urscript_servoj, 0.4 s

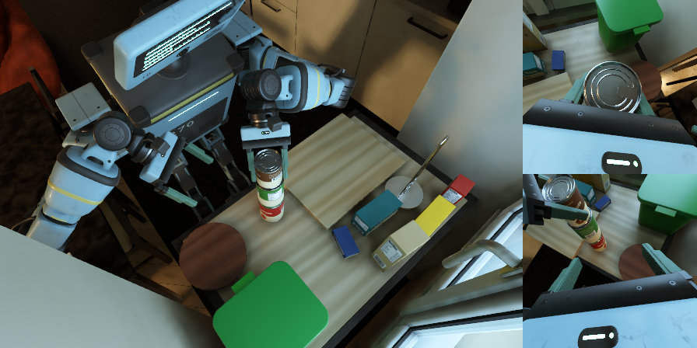R joints 115 47 -47 138 -94 92 51, 398 -126 280, 55 43 -72, 62 -79 1, 108. L joints 110 22 -55 119 -115 97 52, 483 16 256, 56 -38 -74, -56 -83 0, 65. Torso joints 422. Camera 776 -198 872, -43 28 -86, 62 78 -6
servoj([2.0013, 0.8220, -0.8214, 2.4108, -1.6351, 1.6044, 0.8929]) # right
rq_move(5) # right
servoj([1.9283, 0.3923, -0.9639, 2.0730, -2.0018, 1.7008, 0.9043]) # left
rq_move(103) # left
set_torso([0.422])

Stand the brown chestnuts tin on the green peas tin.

servoj([1.9272, 0.3923, -0.9658, 2.0729, -2.0020, 1.7014, 0.9033]) # left
rq_move(45) # left
